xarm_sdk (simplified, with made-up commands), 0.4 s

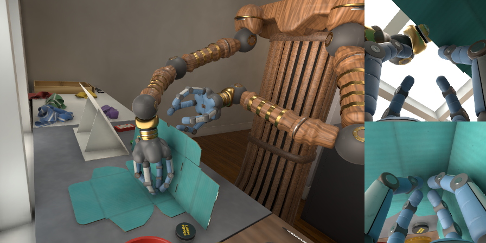R 740 56 885, -13 20 -97, -69 69 23, 18, tips 0 -18 178, 19 0 179, 0 19 179, -19 0 179. L 671 43 1135, 97 1 -26, -26 -1 -97, 68, tips 0 43 178, 44 0 179, 0 -44 179, -44 0 179. Base. Camera 1061 598 1323, -57 -77 -29, -82 56 11
right.set_servo_cartesian([740.3, 56.2, 884.6, 166.6, 2.8, -135.6])
right.set_gripper_position(80)
right.move_thumb(0.0, -18.5, 178.2)
right.move_index(19.4, 0.3, 178.7)
right.move_middle(0.1, 19.5, 179.2)
right.move_ring(-19.4, 0.1, 178.8)
left.set_servo_cartesian([670.5, 43.0, 1135.0, -105.0, -0.1, -89.2])
left.set_gripper_position(296)
left.move_thumb(0.0, 43.3, 178.1)
left.move_index(44.2, 0.0, 179.1)
left.move_middle(0.0, -44.3, 179.1)
left.move_ring(-44.4, 0.0, 179.0)
base.move(0.0, 0.0, 0.0)

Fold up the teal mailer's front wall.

right.set_servo_cartesian([740.1, 56.5, 877.5, 166.1, 2.8, -135.5])
right.set_gripper_position(145)
right.move_thumb(0.0, -33.8, 184.5)
right.move_index(20.1, 0.2, 178.6)
right.move_middle(0.0, 19.6, 179.1)
right.move_ring(-20.0, 0.3, 178.7)
left.set_servo_cartesian([656.1, 43.1, 1118.0, -108.1, -0.1, -89.2])
left.set_gripper_position(301)
left.move_thumb(0.0, 44.3, 179.1)
left.move_index(44.5, 0.0, 179.2)
left.move_middle(0.0, -44.6, 179.2)
left.move_ring(-44.8, 0.0, 179.1)
